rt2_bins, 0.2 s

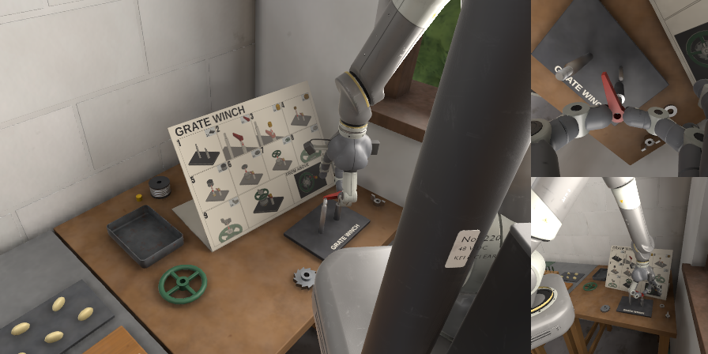R 516 32 90, 0 0 -100, 100 -6 0, 10, tips 0 -20 157, 30 94 177, 0 14 160, -30 95 177. Base. Camera -249 293 726, 80 -8 -60, -8 -100 2

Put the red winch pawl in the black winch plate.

0 128 128 126 127 129 128 255 128 128 128 128 128 128 128 128 128 128 128 128 128 128 128
